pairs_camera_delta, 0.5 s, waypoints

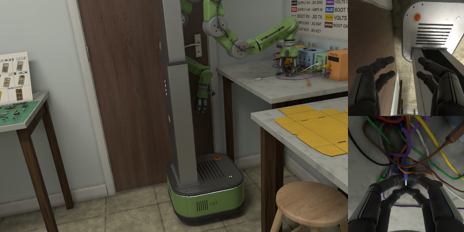R 632 -235 1704, 10 93 35, 83 11 -55, 5, tips 18 -10 146, 18 11 146, -18 5 147, -18 -4 147. L 169 -38 2077, -14 94 30, 19 33 -93, 50, tips 18 33 146, 18 -33 146, -18 -33 146, -18 33 146. Base. Camera 1305, -10 -93 -35

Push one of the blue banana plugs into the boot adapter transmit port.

R: position x=-23 y=+8 z=-30 rotation rx=+0.1 ry=+0.0 rz=+0.0 grip=-5 thumb thumb_x=+0 thumb_y=+28 thumb_z=-17 index index_x=+0 index_y=-40 index_z=-28 middle middle_x=+0 middle_y=-41 middle_z=-32 ring ring_x=+0 ring_y=+41 ring_z=-32 | L: position x=+0 y=+0 z=+0 rotation rx=+0.0 ry=+0.1 rz=-0.2 grip=+1 thumb thumb_x=+0 thumb_y=+0 thumb_z=+0 index index_x=+0 index_y=+0 index_z=+0 middle middle_x=+0 middle_y=+0 middle_z=+0 ring ring_x=+0 ring_y=+0 ring_z=+0 | base forward=+0 left=+0 turn_left=+0.0
